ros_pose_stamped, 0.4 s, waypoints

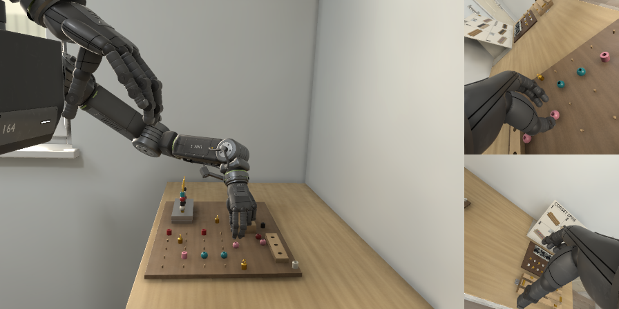R 435 -309 377, 0 0 -100, 100 0 0, 81, tips 13 -10 103, 18 89 104, 3 90 105, -11 90 102, -24 88 86. L 553 128 56, -1 0 -100, -35 94 0, 25, tips 13 -21 104, 20 -58 105, 5 -58 105, -8 -34 55, -18 -32 50. Base. Camera 608 -711 416, -8 98 -20, 100 9 3
right_pose: {position: {x: 0.4350, y: -0.3093, z: 0.3770}, orientation: {x: -0.707, y: -0.707, z: 0.000, w: 0.001}}
right_gripper: {position: 0.0806}
right_thumb: {thumb_x: 0.0125, thumb_y: -0.0104, thumb_z: 0.1033}
right_index: {index_x: 0.0177, index_y: 0.0890, index_z: 0.1043}
right_middle: {middle_x: 0.0033, middle_y: 0.0896, middle_z: 0.1053}
right_ring: {ring_x: -0.0105, ring_y: 0.0899, ring_z: 0.1022}
right_little: {little_x: -0.0237, little_y: 0.0879, little_z: 0.0858}
left_pose: {position: {x: 0.5529, y: 0.1284, z: 0.0559}, orientation: {x: 0.176, y: -0.984, z: 0.001, w: 0.003}}
left_gripper: {position: 0.0247}
left_thumb: {thumb_x: 0.0127, thumb_y: -0.0208, thumb_z: 0.1043}
left_index: {index_x: 0.0198, index_y: -0.0580, index_z: 0.1054}
left_middle: {middle_x: 0.0054, middle_y: -0.0582, middle_z: 0.1048}
left_ring: {ring_x: -0.0081, ring_y: -0.0338, ring_z: 0.0552}
left_little: {little_x: -0.0177, little_y: -0.0324, little_z: 0.0501}
base: {forward: 0.0000, left: 0.0000, turn_left: 0.000}

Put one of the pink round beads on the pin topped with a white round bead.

right_pose: {position: {x: 0.4343, y: -0.3088, z: 0.3773}, orientation: {x: -0.707, y: -0.707, z: 0.001, w: 0.001}}
right_thumb: {thumb_x: 0.0125, thumb_y: -0.0103, thumb_z: 0.1033}
right_index: {index_x: 0.0178, index_y: 0.0890, index_z: 0.1043}
left_pose: {position: {x: 0.5560, y: 0.1261, z: 0.0465}, orientation: {x: 0.178, y: -0.984, z: 0.001, w: -0.002}}
left_gripper: {position: 0.0242}
left_thumb: {thumb_x: 0.0128, thumb_y: -0.0207, thumb_z: 0.1043}
left_index: {index_x: 0.0198, index_y: -0.0576, index_z: 0.1054}
left_ring: {ring_x: -0.0081, ring_y: -0.0337, ring_z: 0.0552}
left_little: {little_x: -0.0173, little_y: -0.0323, little_z: 0.0495}
base: {forward: -0.0001, left: 0.0001, turn_left: 0.000}
